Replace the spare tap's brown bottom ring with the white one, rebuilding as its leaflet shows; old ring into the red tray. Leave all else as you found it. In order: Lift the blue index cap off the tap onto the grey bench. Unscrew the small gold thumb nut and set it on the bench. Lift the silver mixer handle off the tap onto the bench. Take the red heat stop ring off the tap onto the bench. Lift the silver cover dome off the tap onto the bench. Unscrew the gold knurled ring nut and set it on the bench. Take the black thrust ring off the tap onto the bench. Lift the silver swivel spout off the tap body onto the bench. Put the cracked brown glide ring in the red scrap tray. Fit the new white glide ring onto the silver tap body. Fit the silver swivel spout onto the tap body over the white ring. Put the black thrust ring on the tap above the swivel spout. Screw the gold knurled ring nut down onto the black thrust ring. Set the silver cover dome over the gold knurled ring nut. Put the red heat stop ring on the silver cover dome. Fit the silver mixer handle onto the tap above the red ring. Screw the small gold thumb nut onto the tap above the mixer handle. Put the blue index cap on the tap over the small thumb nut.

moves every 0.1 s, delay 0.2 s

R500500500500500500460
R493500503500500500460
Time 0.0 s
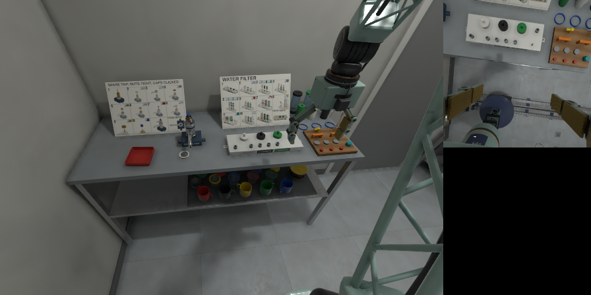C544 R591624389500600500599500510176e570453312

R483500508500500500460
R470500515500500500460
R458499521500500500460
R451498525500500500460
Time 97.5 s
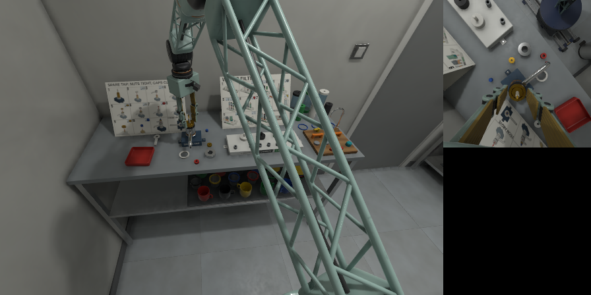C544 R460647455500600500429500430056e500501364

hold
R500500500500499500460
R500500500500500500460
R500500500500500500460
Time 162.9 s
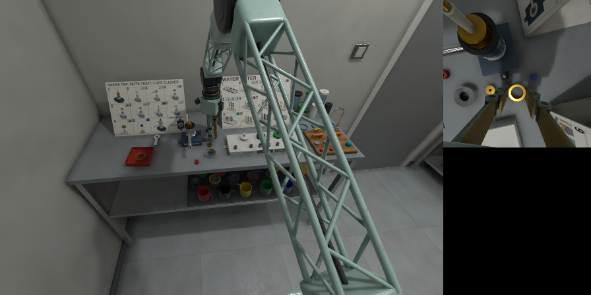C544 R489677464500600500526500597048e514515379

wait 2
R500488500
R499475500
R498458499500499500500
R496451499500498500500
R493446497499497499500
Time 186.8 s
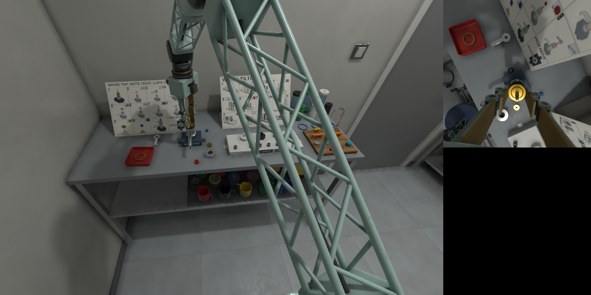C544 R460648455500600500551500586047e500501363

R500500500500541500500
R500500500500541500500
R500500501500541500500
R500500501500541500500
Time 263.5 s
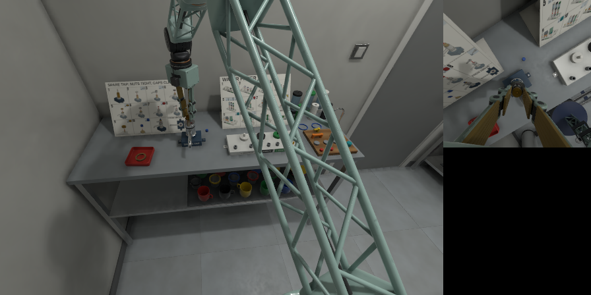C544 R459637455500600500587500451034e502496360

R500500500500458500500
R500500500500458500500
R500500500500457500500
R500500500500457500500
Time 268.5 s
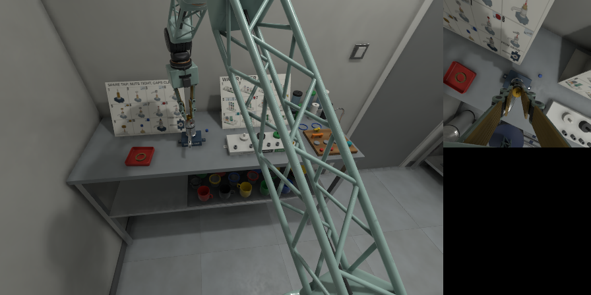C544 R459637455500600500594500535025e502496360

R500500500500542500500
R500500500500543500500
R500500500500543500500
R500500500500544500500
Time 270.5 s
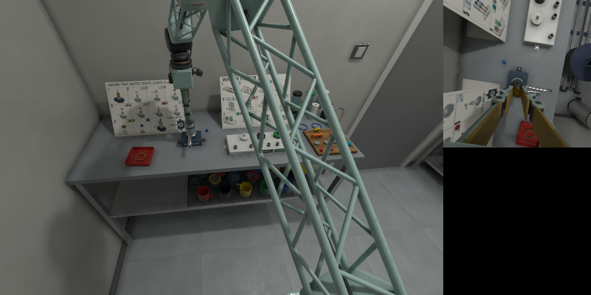C544 R459638455499600500512500401025e502496360

hold
hold
hold
hold
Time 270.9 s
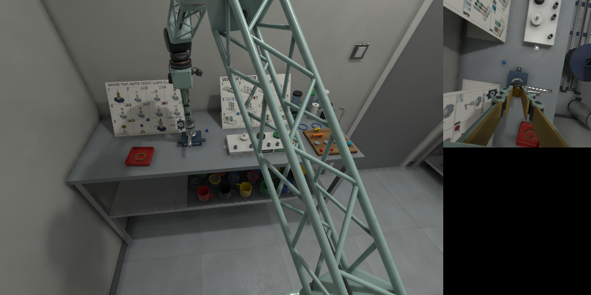C544 R459638455500600500512500401025e501496360

hold
hold
R500498500
R500488500
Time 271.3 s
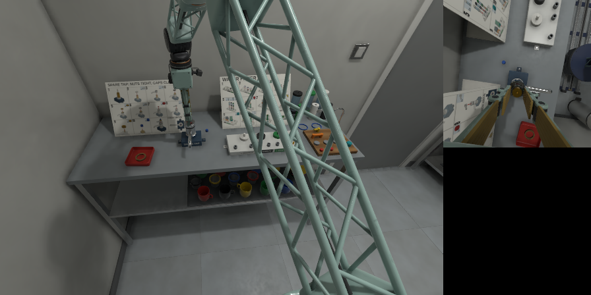C544 R459637455500600500512500401038e501496360

R500476500
R500468500500499500500
R501469501500498500500
R504482505500494500500
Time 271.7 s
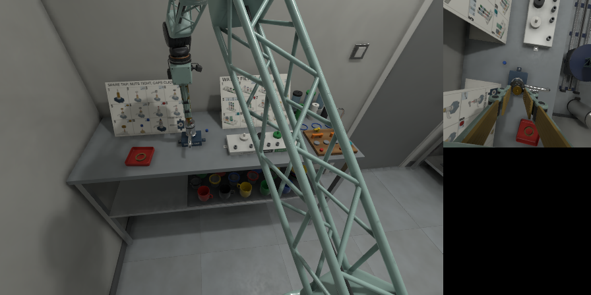C544 R459631455500600500512500401037e502495359

R508496509499490500500
R511510513499485500500
R513515514499482500500
R513517515500481500500
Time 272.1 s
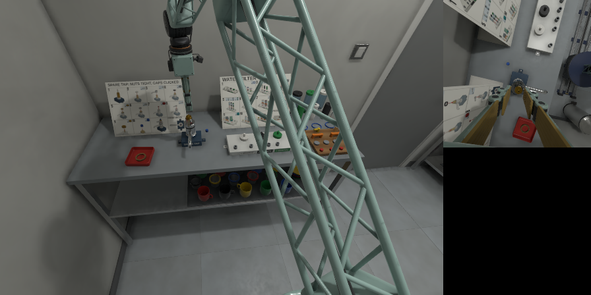C544 R462625457500600500522500403037e504492357

R513518515501481500500
R512519513501481500500
R511520513501481500500
R511520513501481500500
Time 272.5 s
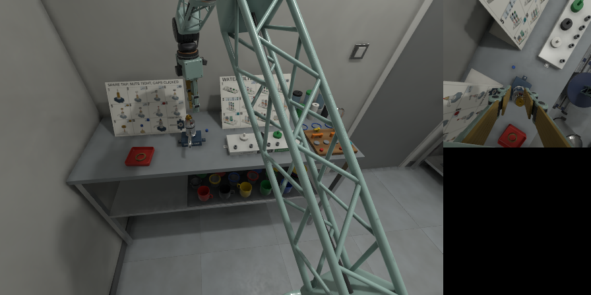C544 R467632463500600500549500413037e506498363

R511521512501481500500
R510521511500481500500
R509522510500480500500
R509523510501481500500
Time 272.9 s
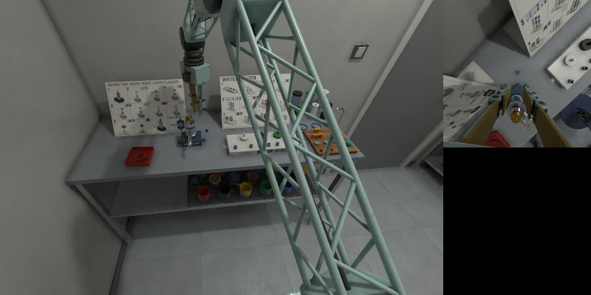C544 R472641469500600500571500430037e508503369

R509522510501481500500
R509522509501481500500
R508524508501481500500
R507524507501481500500
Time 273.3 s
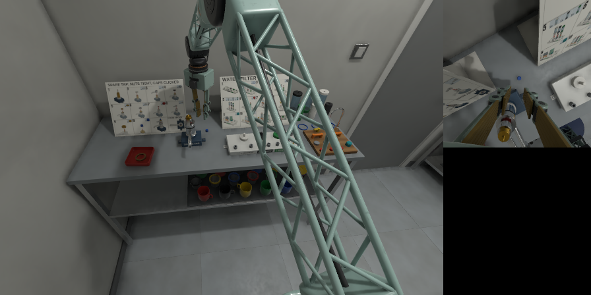C544 R475650473500600499588500453038e509510374

R505524507501481500500
R504525506501481500500
R504525504501481500500
R504524503501482500500
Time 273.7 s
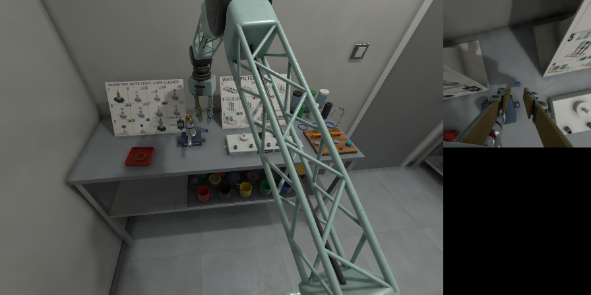C544 R478660476500600499598500480037e509516379

R503522503501483500500
R501516501501487500500
R500511500500492500500
R500505500500497500500
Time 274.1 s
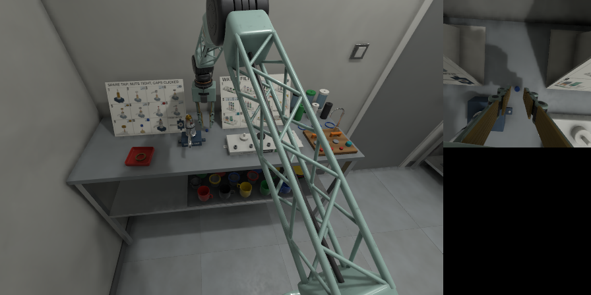C544 R479670477500600500600500506037e509522382

hold
hold
hold
R500507500
R500513500
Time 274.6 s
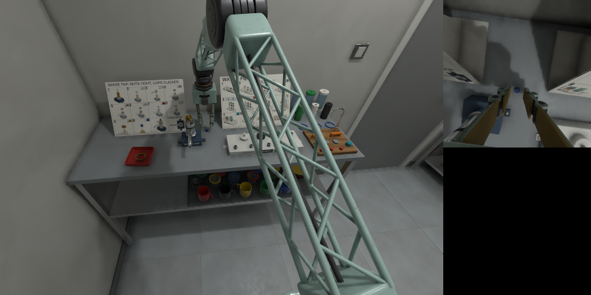C544 R479672477500600500599500510037e509523383

R500515500
R500511500
R500506500
hold
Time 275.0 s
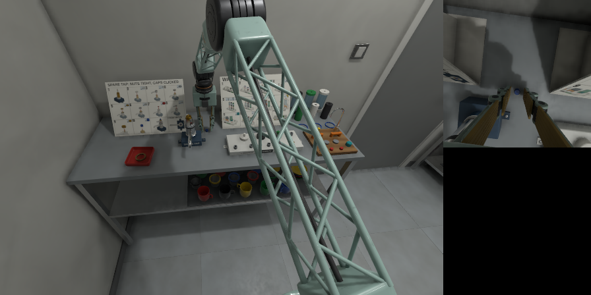C544 R479676477500600500599500510037e509526384

hold
R500500500500500500462
hold
hold
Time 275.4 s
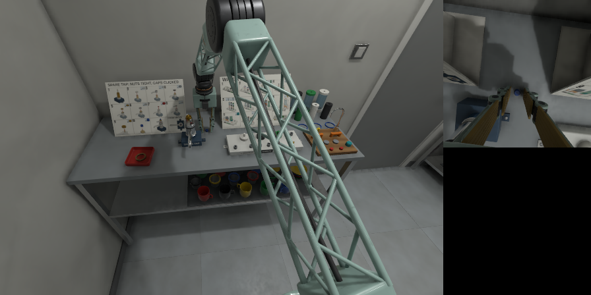C544 R479678477500600500599500510037e509526385

hold
hold
hold
hold
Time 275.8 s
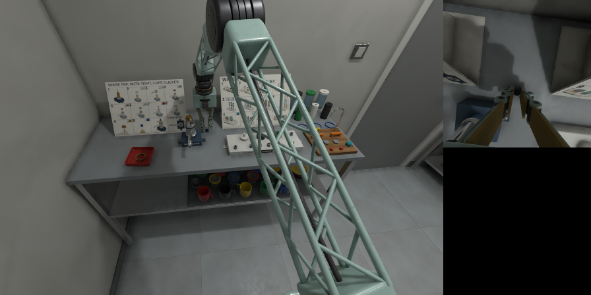C544 R479678477500600500599500510017e509527385

hold
R500488500
R499474500
R498457497
R496449496
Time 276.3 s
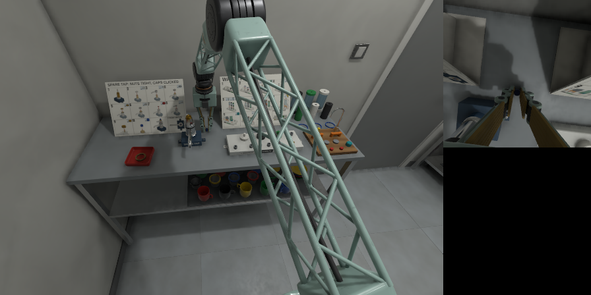C544 R479675477500600500599500510017e509526384

R493444491
R489445489
R485448484
R481450480
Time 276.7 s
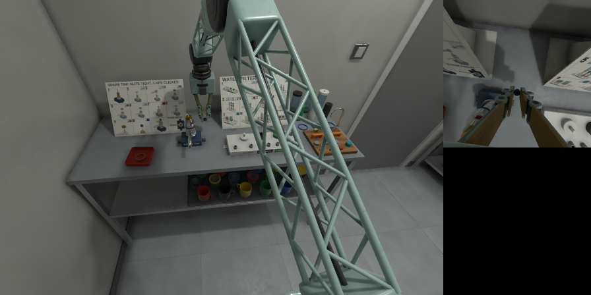C544 R477654475500600501599500510017e510514377

R477454474
R474461470
R472473469
R474486470
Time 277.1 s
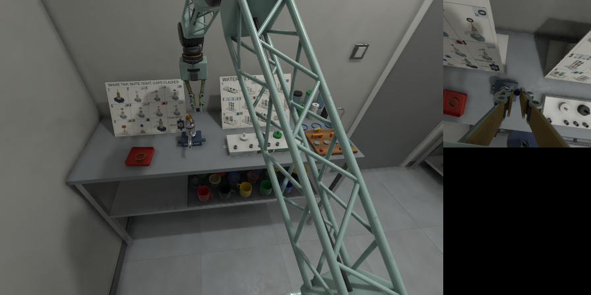C544 R469633466500600501599500510017e508500366

R481501479
R490509489
R496510497
hold
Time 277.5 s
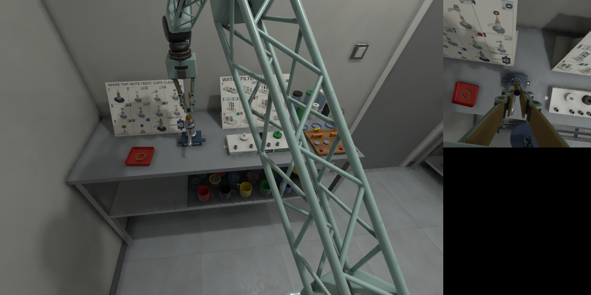C544 R460629455501600501599499510017e503493358

hold
hold
R500506500
R500511500
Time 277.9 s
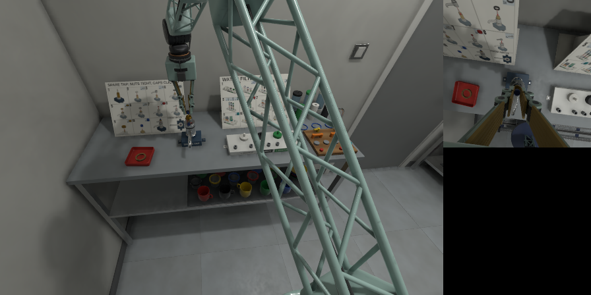C544 R459631455500600500599500510017e502494358

R500514500
R500511500
R500509500
R500510500
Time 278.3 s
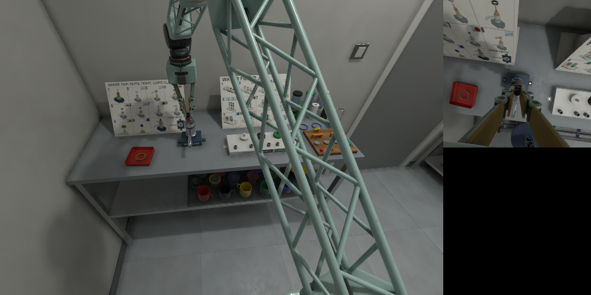C544 R459635455500600500599500510017e502495359

R500511500
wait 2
R500507500
R500504500
R500501500
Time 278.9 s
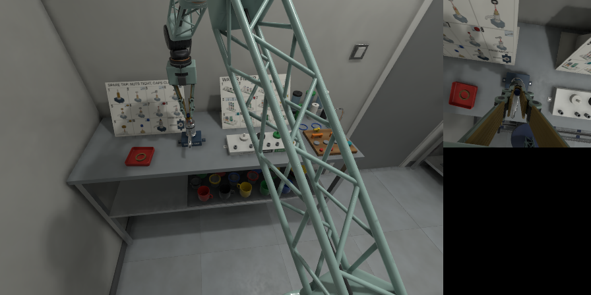C544 R459635455500600500599500510017e502496360

R500498500
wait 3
R500497500500500500512
hold
hold
R500498499
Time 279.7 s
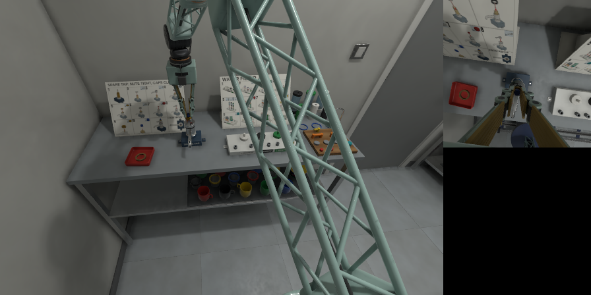C544 R459635455500600500599500510017e502495359

hold
hold
R500494500
R500484500
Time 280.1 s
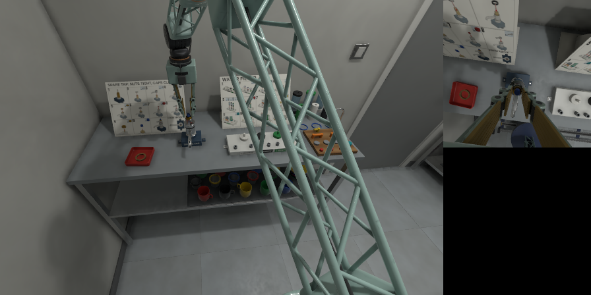C544 R459634455500600500599500510029e502495359

R501473495500500500540
R502465486500500500540
R503464473500500500540
R504468462500500500537
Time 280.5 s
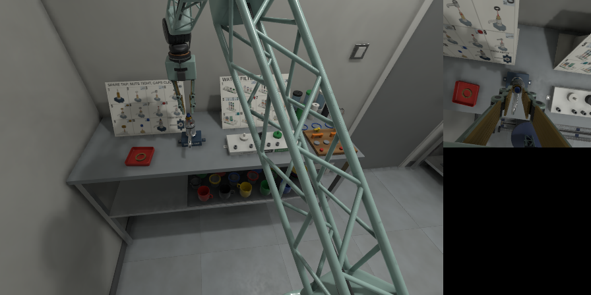C544 R460628454500600500599500510029e503492357

R504476456
R505484456
R504491462
R503496473
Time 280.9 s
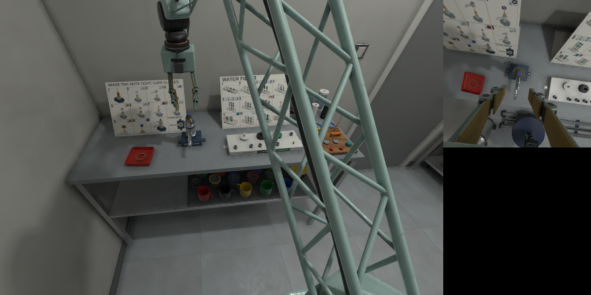C544 R461615440499600502599500510070e507478343

R501499485
R501501494
hold
hold
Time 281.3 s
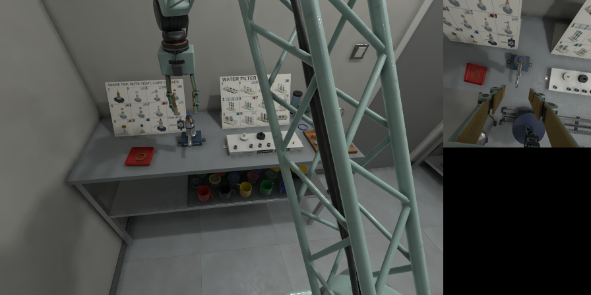C544 R462612428500600502599500510070e509471334

hold
hold
hold
hold
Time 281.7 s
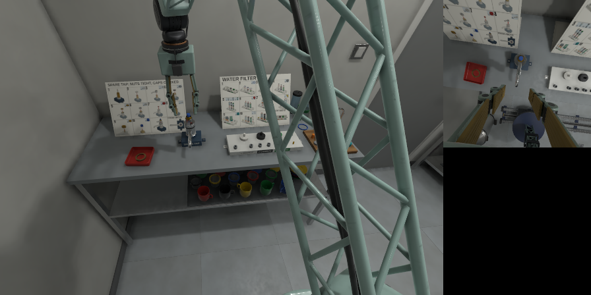C544 R462613427500600500599500510070e509471335

hold
hold
hold
hold
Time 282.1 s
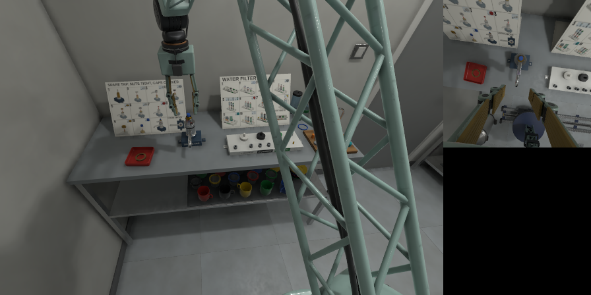C544 R462613427500600500599500510070e509472335

hold
hold
hold
hold
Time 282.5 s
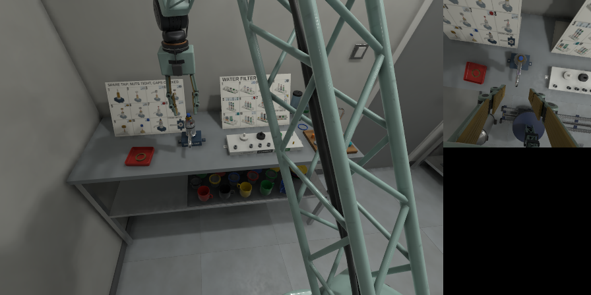C544 R462613427500600500599500510070e509472335

done
